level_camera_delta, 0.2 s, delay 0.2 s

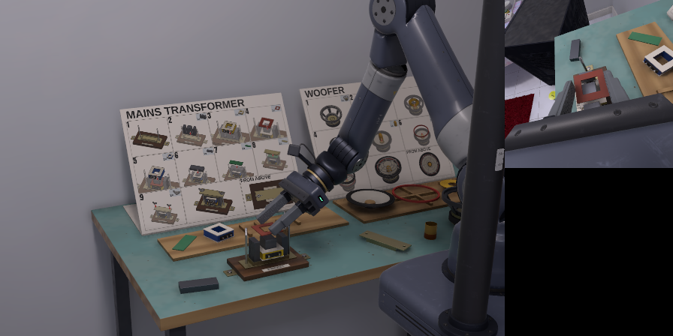R 32 596 1340, -75 56 -34, -42 0 91, 50. Base. Camera 689, 0 33 94, 100 0 0

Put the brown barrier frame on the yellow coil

R501506492500500500491 B500500500
